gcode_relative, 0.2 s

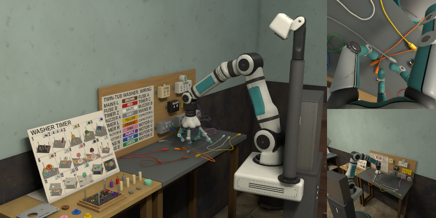R 507 -164 55, -3 -7 -100, 45 89 -8, 39, tips 0 -27 133, 113 -36 129, 16 22 133, -16 22 133, -112 -36 130. Base. Camera -268 1811 721, 42 -88 -22, -90 -43 0

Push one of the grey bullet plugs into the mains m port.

G91 G1 X-3.5 Y6.7 Z-5.2 A0.1 B0.1 C3.3 S39.0
